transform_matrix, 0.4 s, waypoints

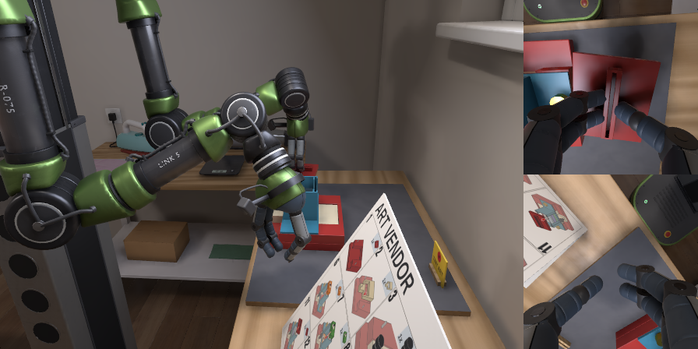R 431 -158 126, -1 0 -100, -82 57 1, 16, tips 0 -17 145, 12 15 147, -12 16 147. L 448 267 118, 0 0 -100, 16 99 0, 8, tips 0 12 143, 12 -12 146, -12 -13 146. Base. Camera 481 -717 506, -13 91 -39, 99 12 -5
right matrix: -0.574 -0.819 -0.006 0.431 -0.819 0.574 0.005 -0.158 0.000 0.008 -1.000 0.126; gripper: 0.016; thumb: 0.000 -0.017 0.145; index: 0.012 0.015 0.147; middle: -0.012 0.016 0.147
left matrix: -0.987 0.159 0.002 0.448 0.159 0.987 0.003 0.267 -0.001 0.004 -1.000 0.118; gripper: 0.008; thumb: 0.000 0.012 0.143; index: 0.012 -0.012 0.146; middle: -0.012 -0.013 0.146
base: 0.000 0.000 0.000

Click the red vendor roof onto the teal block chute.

right matrix: -0.574 -0.819 -0.006 0.431 -0.819 0.574 0.006 -0.159 -0.001 0.008 -1.000 0.126; thumb: 0.000 -0.018 0.145; index: 0.012 0.016 0.147
left matrix: -0.760 0.649 0.001 0.452 0.649 0.760 0.004 0.195 0.002 0.003 -1.000 0.187; gripper: 0.000; thumb: 0.000 -0.013 0.129; index: 0.012 0.009 0.136; middle: -0.012 0.009 0.136
